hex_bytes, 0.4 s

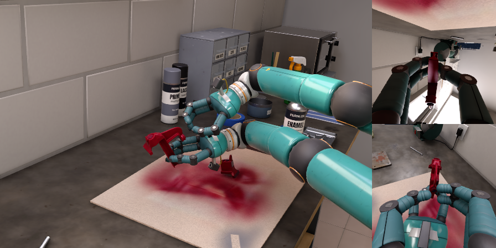R 37 378 974, -76 53 -37, -54 -19 82, 9, tips 0 -13 130, 12 12 130, -12 13 131. L -1 449 955, -90 19 -39, 41 3 -91, 3, tips 0 9 143, 12 -12 147, -12 -11 146. Camera 557, 3 35 94, 100 -7 0

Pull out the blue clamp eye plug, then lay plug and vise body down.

7AA80686B8197D47E3ED18008008008008008008008008007FB7FE800800800800FFF800800800800800800800800800
